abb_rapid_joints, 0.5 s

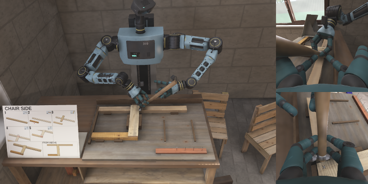R joints 53 37 -65 115 65 -57 76, 449 40 94, 24 67 -70, 97 -18 15, 17, tips 19 -16 131, 19 17 131, -19 18 131, -19 -17 131. L joints 109 74 -139 120 -161 -37 -44, 416 113 158, 22 -97 -12, -98 -21 -5, 112, tips 19 91 117, 19 -92 115, -19 -19 131, -19 20 131. Torso joints 643. Base. Camera 1602 116 1083, -79 -8 -61, -6 100 -6
T_ROB_R: MoveAbsJ [52.6,37.0,-65.4,115.4,64.5,-56.6,75.9], vmax, fine, tool0;
T_ROB_R: g_MoveTo 16.7;
T_ROB_R: Set_thumb [18.5,-15.8,130.9];
T_ROB_R: Set_index [18.6,17.1,130.8];
T_ROB_R: Set_middle [-18.6,17.6,131.1];
T_ROB_R: Set_ring [-18.6,-17.2,130.8];
T_ROB_L: MoveAbsJ [108.8,74.3,-139.3,119.6,-160.5,-36.8,-44.5], vmax, fine, tool0;
T_ROB_L: g_MoveTo 111.7;
T_ROB_L: Set_thumb [18.6,90.7,116.5];
T_ROB_L: Set_index [18.6,-92.0,115.3];
T_ROB_L: Set_middle [-18.6,-19.3,131.2];
T_ROB_L: Set_ring [-18.6,20.0,130.7];
Set_torso [643.1];
Set_base [0.0,0.0,0.0];

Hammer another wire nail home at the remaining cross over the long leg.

T_ROB_R: MoveAbsJ [52.8,37.6,-64.5,115.9,66.0,-56.4,75.4], vmax, fine, tool0;
T_ROB_R: g_MoveTo 1.0;
T_ROB_R: Set_thumb [18.5,10.1,116.5];
T_ROB_R: Set_index [18.6,-19.0,107.7];
T_ROB_R: Set_middle [-18.6,-21.3,106.5];
T_ROB_R: Set_ring [-18.6,20.5,107.1];
T_ROB_L: MoveAbsJ [108.9,74.4,-139.4,119.8,-160.7,-36.6,-44.4], vmax, fine, tool0;
T_ROB_L: Set_thumb [18.6,90.9,116.8];
T_ROB_L: Set_index [18.6,-91.7,115.6];
T_ROB_L: Set_middle [-18.6,-19.2,131.1];
T_ROB_L: Set_ring [-18.6,20.0,130.6];
